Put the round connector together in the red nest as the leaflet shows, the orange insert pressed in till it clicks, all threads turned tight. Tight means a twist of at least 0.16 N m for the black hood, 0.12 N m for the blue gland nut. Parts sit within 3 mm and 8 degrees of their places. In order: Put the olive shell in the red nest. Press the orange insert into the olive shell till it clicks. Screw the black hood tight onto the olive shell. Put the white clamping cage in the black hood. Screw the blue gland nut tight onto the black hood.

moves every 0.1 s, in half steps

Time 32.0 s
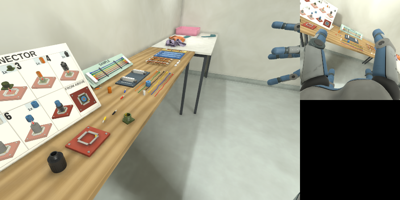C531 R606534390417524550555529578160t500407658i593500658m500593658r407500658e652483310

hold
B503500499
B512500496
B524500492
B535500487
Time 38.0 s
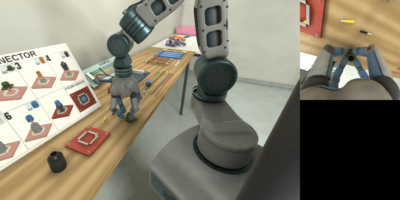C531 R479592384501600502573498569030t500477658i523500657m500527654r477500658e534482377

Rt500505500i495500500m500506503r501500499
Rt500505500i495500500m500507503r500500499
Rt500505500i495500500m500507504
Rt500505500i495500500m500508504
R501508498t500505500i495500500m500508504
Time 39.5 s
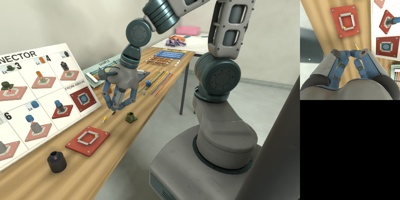C531 R470578376464593500485494599022t500491659i512500659m500532657r483500657e555480376

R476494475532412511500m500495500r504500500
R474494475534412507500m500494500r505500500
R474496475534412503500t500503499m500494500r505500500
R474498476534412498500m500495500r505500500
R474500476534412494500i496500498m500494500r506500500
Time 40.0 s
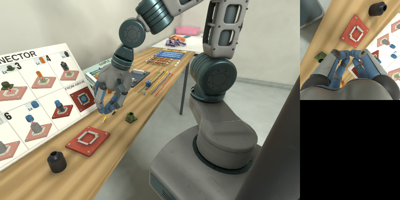C531 R463577368461592497416467544014t500490659i512500660m500524658r487500658e551480376

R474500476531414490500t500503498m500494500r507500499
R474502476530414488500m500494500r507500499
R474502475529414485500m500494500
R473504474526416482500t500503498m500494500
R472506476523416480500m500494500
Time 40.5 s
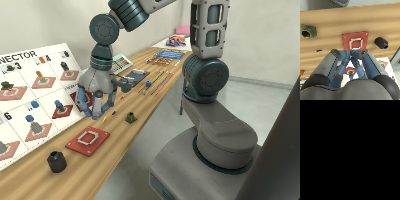C531 R456577362478597496410478463006t500490659i511500660m500515658r489500660e536480374

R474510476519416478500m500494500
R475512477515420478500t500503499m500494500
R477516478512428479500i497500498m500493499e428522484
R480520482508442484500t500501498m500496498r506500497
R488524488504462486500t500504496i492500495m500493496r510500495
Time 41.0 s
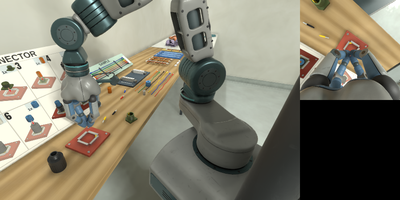C531 R451581356497600499448498414003t500489659i512500659m500512659r489500660e517484370

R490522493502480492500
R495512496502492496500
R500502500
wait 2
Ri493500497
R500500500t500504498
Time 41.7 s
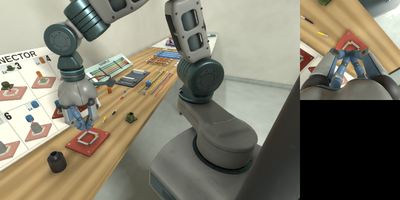C531 R450584356500600500453500412003t500489657i511500659m500511658r489500659e513486368

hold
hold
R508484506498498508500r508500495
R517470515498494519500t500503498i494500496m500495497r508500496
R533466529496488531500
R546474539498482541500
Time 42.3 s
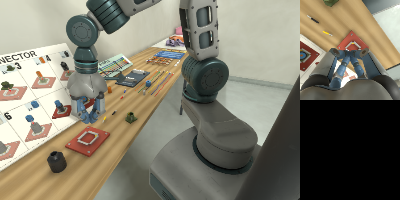C531 R454578360483599498460491409003t500489657i511500658m500511658r489500659e525483371

R556482549502476547500t500496500i501500499m500502499r500500498
R566490558507472545500t500484501i515500500m500513500r486500499
R571498565515468525500t500476500i523500500m500521500r477500499
R573502570520466500500i522500500m500519500
R564508566519470474500i513500500
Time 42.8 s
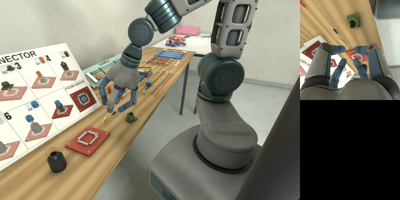C531 R471577376463593500488495401044t500467657i532500658m500530658r470500658e557480376

R554514554514474456500t500497500
R538522542507480452500i501500500
R528530533501484456500t500501500
R520532523500490467500t500501500i499500500r500500499
R512530512499494479500t500501500
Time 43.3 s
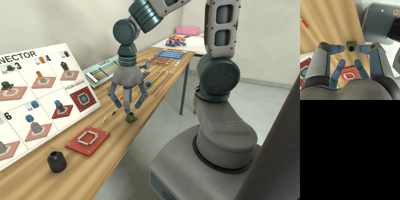C531 R481583385496600500503500400048t500466657i534500658m500533657r466500658e545480377

R505518504500498491500t500501500r501500500
hold
R500502500t500501500i499500500r501500500
hold
R500500500
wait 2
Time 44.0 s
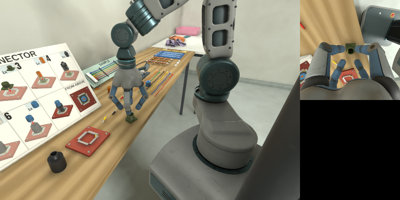C531 R482585386500600500504500400047t500467657i533500658m500533658r468500657e542481377

hold
R502520501
R504538502t500505500i494500500m500495500r505500500
R504544502
R502536501t500505500i494500500m500495500
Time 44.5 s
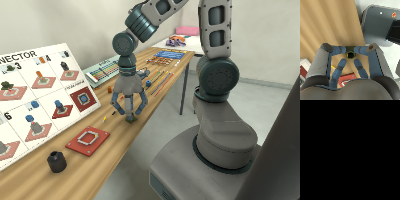C531 R482593386500600500504500400039t500471657i528500658m500529658r471500657e538482378

R502522501t500505500i494500500m500495500r505500500
Rt500505500i494500500m500495500r505500500
Rt500505500i494500500m500495500r505500500
Rt500505500i494500500m500495500r505500500
Rt500505500i494500500m500495500r505500500
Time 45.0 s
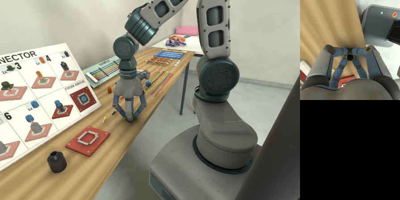C531 R482595386500600500504500400026t500478658i521500658m500523658r477500658e536482378

Rt500505500i499500499m500499500r501500500
Rt500502499i495500497m500496498r504500498
R498490499t500505497i489500494m500490495r510500495
R498472499t500508495i483500492m500484492r516500492
R496454494501512507500t500509495i483500492m500483492r516500492
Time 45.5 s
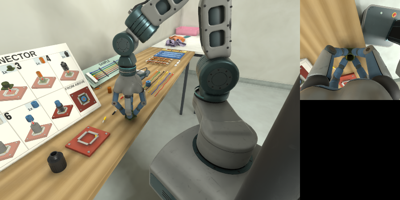C531 R482592386500600500504500400023t500480657i520500657m500522657r478500657e538482378

R489444486501530521500m500484493
R482448478498548532500
R475460473493560534500r515500493
R473474472485568533500
R473482469478570532500
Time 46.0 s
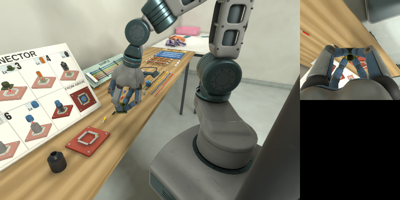C531 R475580380472596502455488411023t500480656i520500657m500522657r478500657e554480376

R473488469473574529500
R470490470467576524500
R466492468462576520500
R467494467458578513500
R467498467456580504500e477502493
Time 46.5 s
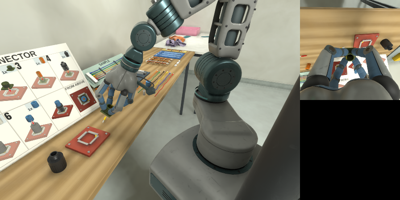C531 R466577371455589498415457469023t500480656i520500657m500522657r478500657e557480376

R464498468456580495500e462502491
R467500467458580487500e450502494
R464502468463578480500
R465504470470576475500
R469504472475576473500
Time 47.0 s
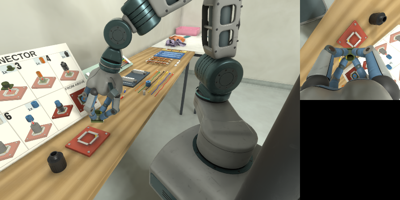C531 R458578363469595496415474546023t500480656i520500657m500522657r478500657e543481374

R469508472481574471500
R466512473484572468500
R468516474490568469500
R474522476498560472500
R480526482501546479500
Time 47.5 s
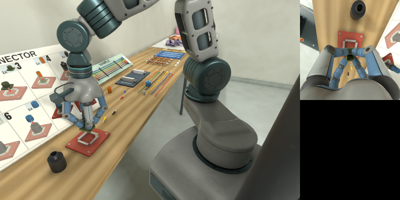C531 R451583356494600499454498589023t500480656i520500657m500522657r478500657e520485370

R486526487501530485500
R493520492500516491500
R497510496
hold
hold
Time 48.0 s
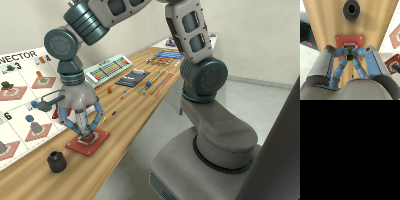C531 R449586355500600500464500593023t500480656i520500657m500522657r478500657e512487368

hold
hold
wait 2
R500512500
R501522498501500498500
R501522498
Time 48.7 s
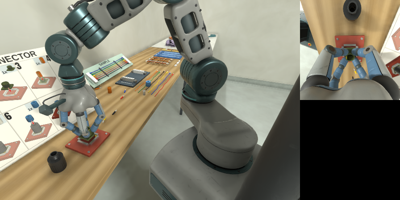C531 R450589354500600500463500593023t500480656i520500657m500522657r478500657e511488368

R500514500
R500508500t500508497i484501493m500484492r515501493
R500508500
R500508500
R500506500
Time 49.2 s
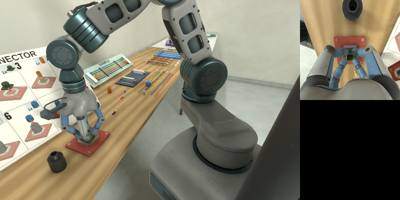C531 R450592354500600500463500593023t500480657i520500658m500522657r478500657e510489367

R500504500
R500504500
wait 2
Rt500506497i488501494m500488494r512501495
Rt500502499i496500498m500496498r504500498
Rt500499500i501500500m500501500r499500500
Rt500497500i503500500m500503500r497500500
Rt500495500i505500500m500505500r495500500
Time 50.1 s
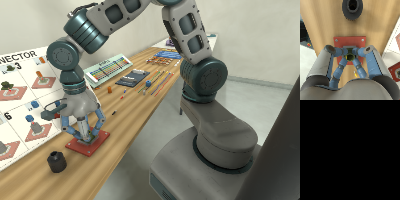C531 R450592354500600500463500593027t500478657i522500658m500524657r476500657e509489367

Rt500490500i511500499m500509500r491500500
Rt500492500i509500499m500506500r493500500
Rt500495500i506500500r496500500
hold
hold
R500496500i499500500
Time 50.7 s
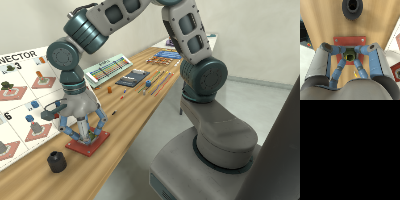C531 R450592354500600500463500593042t500469657i531500658m500531657r469500657e509489367

R500480500
R500462504501498503500
R502446528499488511500
R501440554499476521500
R503452577502462532500t500503499i494500498m500495498r505500498
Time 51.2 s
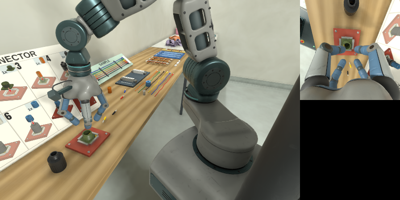C531 R449580362489599499452495588042t500469657i530500658m500531657r469500657e519485371

R504468586508452539500t500502500i498500500m500498500r503500500
R504480590516450541500t500503499i494500498m500495498r505500498
R503488592525448541500t500505498i491500497m500490497r509500497
R501492596535446534500t500501500i498500500m500498500r501500500
R500494602543446527500t500503499i495500498m500495498r505500498
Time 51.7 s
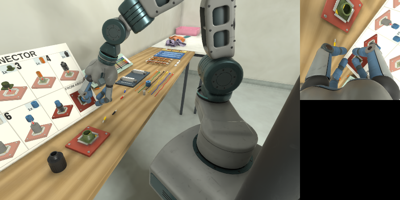C531 R449576384458591504427463557029t500474655i522500655m500522655r477500655e539482377

R499496606544446514500t500497502i506500502m500506502r495500502
R499498606545446499500m500505502
R497500605542446482500
R495502604535446468500
R492502600524448458500r499500501
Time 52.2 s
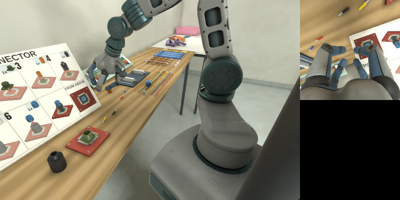C531 R448576415461591514408461494037t500471657i528500657m500528657r472500657e536483383

R494504597515448454500
R494508592504450453500
R494514588496452456500
R493522581493456463500
R493526570492462470500e423564554
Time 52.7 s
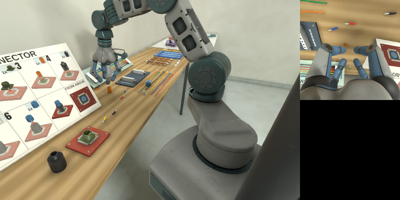C531 R448579436491599504411494456037t500471657i528500657m500528657r472500657e514494397

R497528547493476481500
R498526528495488491500
R498514513499496497500
R498506504501498498500
R500500500
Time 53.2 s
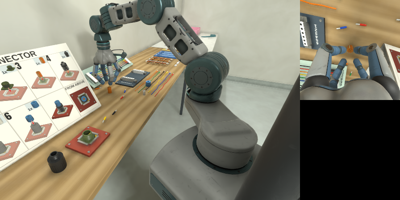C531 R448584444500600500417500445037t500471657i528500657m500528657r472500657e506503404

hold
hold
R502510501500492500500
R504524500500484500500
R504534500500486500500
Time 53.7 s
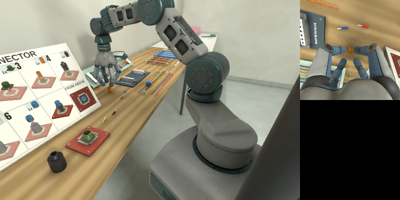C531 R448587444500600500421500439037t500471657i528500657m500528657r472500657e506503404

R502538501500490500500t500505500i496500500m500495500r505500500
R500534500
R500524500t500505500r505500500
Rt500505500i496500500m500495500r505500500
R500504500t500505500i496500500m500495500r505500500
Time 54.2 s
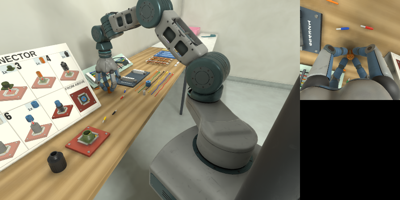C531 R449594444501600500423500437025t500478657i523500657m500522657r478500658e505505405

Rt500505500i496500500m500495500r505500500
Rt500505500i496500500m500495500r505500500
Rt500505500i496500500m500495500r505500500
Rt500500499i499500501m500500499r505500500
Rt500503498i497500499m500495498r504500498
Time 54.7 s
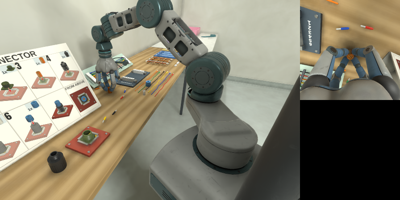C531 R449594444500600500423500437019t500481658i520500658m500520658r482500659e505505405

R500488500t500507496i491500495m500489494r509500494
R501468498t500510496i486500493m500485493r513500493
R501448483505502509500t500508497i490500495m500488495r510500495
R504432460512504521500i490500495r510500495
R508432433517508535500m500488495
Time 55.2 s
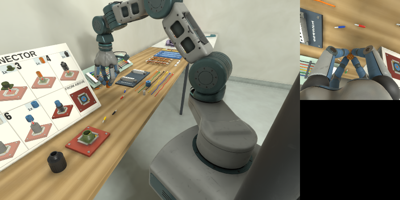C531 R449582438490599506421496438017t500483657i519500657m500518658r483500657e511498400

R507446410519512544500t500508496i489500494m500487493r511500494
R508464395513514548500t500509496i488500494m500486493r512500494
R508476389506512547500t500510495i487500493m500485492r514500493
R507486388498512541500i486500493m500484492
R505492387488512530500
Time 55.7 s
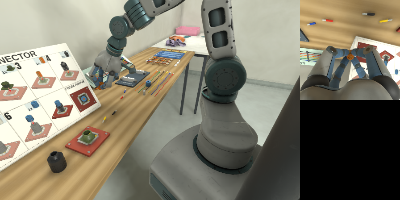C531 R449574410453587517421468447016t500483657i519500657m500518657r483500657e539484382

R502496388482510516500
R501498390475510501500
R499498389473510487500
R499500389473512474500
R498504388476512467500
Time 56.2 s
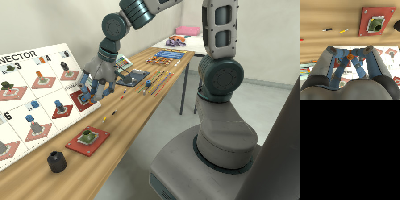C531 R450574380461592502414465464016t500483657i519500657m500518657r483500657e541481377

R498510388480512462500
R499516395487512463500
R497524408495512469500e431518474
R499528428498508477500
R501530456500504487500
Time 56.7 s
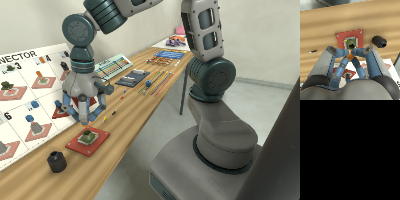C531 R450579357487599498404487475016t500483657i519500657m500518657r483500657e524485371

R500524478
hold
hold
hold
hold
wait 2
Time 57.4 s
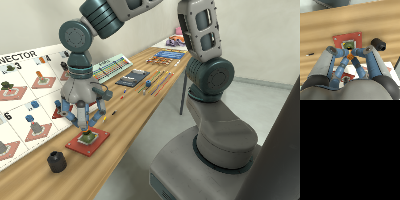C531 R450581355488599498404488475016t500483657i519500657m500518657r483500657e522485370

hold
R500508500
R502516501500502500500
R502516501
R500510500
R502504501
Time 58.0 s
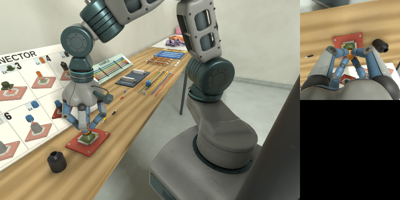C531 R450584355488599498404488476016t500483657i519500657m500518657r483500657e521486370

R502502501
R502502501500500496500
R500502500502500492500
R496502498502500490500
R496500498503500488500
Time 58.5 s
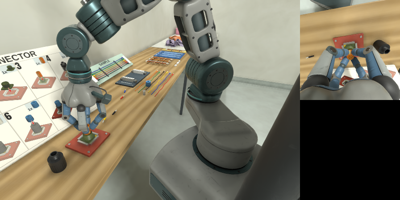C531 R451585355492600498403491476016t500483657i519500657m500518657r483500657e518487369

R494504499502500487500
R494504499501500489500
R496502498501500494500
R500500500
hold
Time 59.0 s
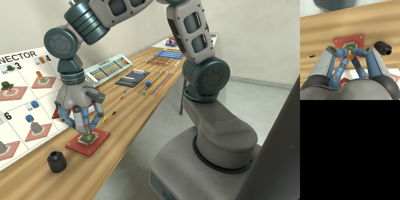C531 R450586355500600500403500476016t500483657i519500657m500518657r483500657e513488368

hold
R500500500
R500502500t500513493i480500489m501479488r519500489
R500508500t500514493i479500488m501477487r521500488
R500510500m501477487
R500508500m501477487
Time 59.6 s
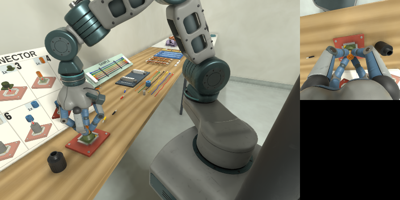C531 R450587355500600500403500476016t500483657i519500657m500518657r484500657e512488368

R500506500t500507497i489500495m500488494r511500495
Rt500499500i500500501m500501500r499500500
Rt500498500i502500500m500502500r498500500
Rt500496500i504500500m500504500r496500500
Ri503500499
